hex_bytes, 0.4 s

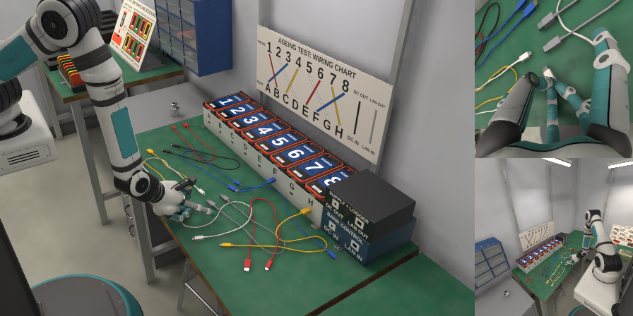R -159 847 972, 44 77 47, -53 64 -56, 1, tips 0 -8 143, 89 -29 145, 7 5 144, -8 5 144, -89 -29 145. Base. Camera 861, -1 57 82, 100 1 0

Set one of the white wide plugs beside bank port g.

8067E87DE800800800FF2800800800800800800800800800800800800800800800800800800
